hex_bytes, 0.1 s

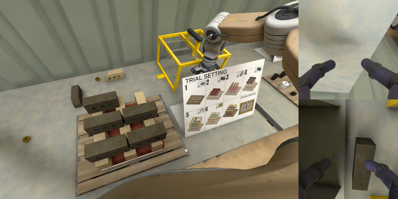R 282 509 479, 7 100 -4, -30 6 95, 53, tips 0 -35 146, 0 34 146. L -751 525 164, -22 91 35, -85 0 -53, 41, tips 0 29 146, 0 -29 147. Base. Camera 618, 0 80 60, 100 0 0

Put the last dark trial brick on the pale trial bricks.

7C08047FE7F48078189388008008008008008007FF804805800800800AC0800800800800800800800800800
